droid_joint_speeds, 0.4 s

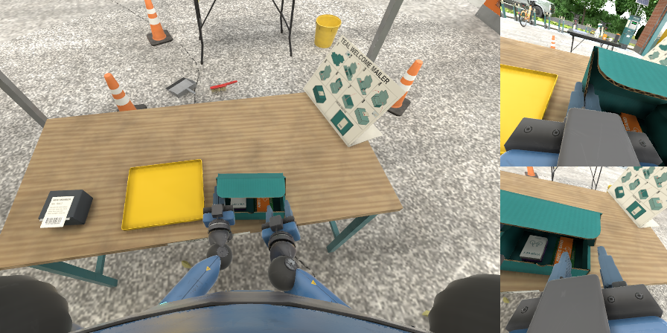R joints -49 -28 120 -58 -57 45, 398 -89 973, 90 -5 -43, 13 -92 38, 47. L joints -35 -17 91 -101 -41 112, 481 106 930, 99 8 -9, 9 -99 6, 6. Torso joints 768. Base. Head 0 57. Camera 99 0 1681, 54 0 -84, 0 -100 0

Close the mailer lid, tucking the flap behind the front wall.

[0.26, 0.36, 0.40, 1.06, -0.77, -2.10, 0.51, 0.00, 0.00, 0.00, 0.00, 0.00, 0.00, 1.00, 0.000, 0.000, 0.000, 0.000, 0.00, 0.00]
